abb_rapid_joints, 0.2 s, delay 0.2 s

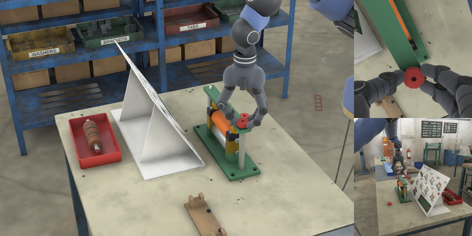R joints 132 25 -115 114 -69 32 35, 662 -60 186, 0 0 -100, -78 63 0, 23, tips 0 -24 176, 15 21 177, -15 22 177. Torso joints 517. Base. Camera 1438 1013 1034, -39 -75 -54, -87 48 -3
MoveAbsJ [132.1,25.3,-115.2,114.2,-69.4,31.5,35.4], vmax, fine, tool0;
g_MoveTo 23.4;
Set_thumb [0.0,-24.2,176.0];
Set_index [15.2,20.9,177.0];
Set_middle [-15.2,22.5,177.2];
Set_torso [516.8];
Set_base [0.0,0.0,0.0];

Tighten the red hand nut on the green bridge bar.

MoveAbsJ [129.6,25.9,-111.5,113.9,-73.2,30.3,80.0], vmax, fine, tool0;
g_MoveTo 8.5;
Set_thumb [0.0,5.3,162.0];
Set_index [15.2,1.8,169.2];
Set_middle [-15.2,2.3,169.1];
Set_base [0.1,0.1,0.0];
